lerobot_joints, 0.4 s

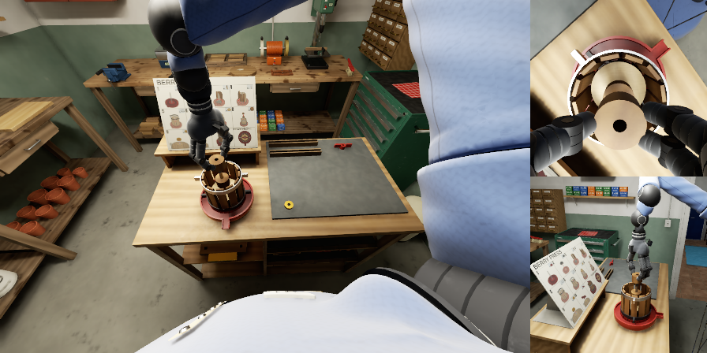R joints 121 15 -107 119 -68 23 64, 586 68 1124, -1 0 -100, -64 76 0, 41, tips 0 -32 176, 15 32 178, -15 30 178. Torso joints 731. Base. Head -10 50. Camera 133 -17 1543, 63 -11 -77, -18 -98 0
{"j1.pos": 121.3, "j2.pos": 14.5, "j3.pos": -107.4, "j4.pos": 118.6, "j5.pos": -67.6, "j6.pos": 22.7, "j7.pos": 63.6, "grip.pos": 27, "thumb_x.pos": 0.0, "thumb_y.pos": -32.3, "thumb_z.pos": 175.8, "index_x.pos": 15.2, "index_y.pos": 31.9, "index_z.pos": 177.7, "middle_x.pos": -15.2, "middle_y.pos": 30.0, "middle_z.pos": 177.6, "t1.pos": 731.5, "forward.pos": 0.0, "left.pos": 0.0, "turn_left.pos": 0.0, "pan.pos": -10.4, "tilt.pos": 49.8}

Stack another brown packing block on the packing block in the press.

{"j1.pos": 120.5, "j2.pos": 14.4, "j3.pos": -107.7, "j4.pos": 118.7, "j5.pos": -67.5, "j6.pos": 21.8, "j7.pos": 63.7, "grip.pos": 17, "thumb_x.pos": 0.0, "thumb_y.pos": -22.3, "thumb_z.pos": 173.4, "index_x.pos": 15.2, "index_y.pos": 22.6, "index_z.pos": 175.6, "middle_x.pos": -15.2, "middle_y.pos": 22.7, "middle_z.pos": 176.1, "t1.pos": 731.5, "forward.pos": 0.0, "left.pos": -0.1, "turn_left.pos": 0.0, "pan.pos": -10.4, "tilt.pos": 49.8}
